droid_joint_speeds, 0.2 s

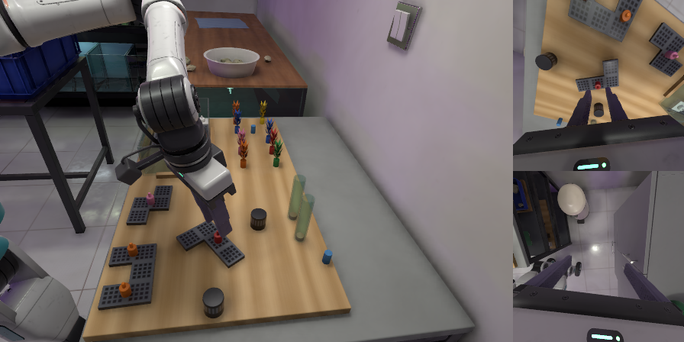R joints -32 126 30 88 121 -85 16, 460 -420 233, 0 0 -100, 0 -100 0, 128. L joints 104 34 -112 110 -97 81 121, 464 177 79, 18 18 -97, -71 70 0, 35. Torso joints 351. Base. Camera 542 -206 486, -3 81 -59, 100 8 6

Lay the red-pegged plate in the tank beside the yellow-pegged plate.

[0.00, 0.00, 0.00, 0.00, 0.00, 0.00, 0.00, 0.00, -0.20, -0.04, -0.10, -0.03, -0.21, -0.14, 0.09, 0.73, 0.000, 0.000, 0.000, 0.00]
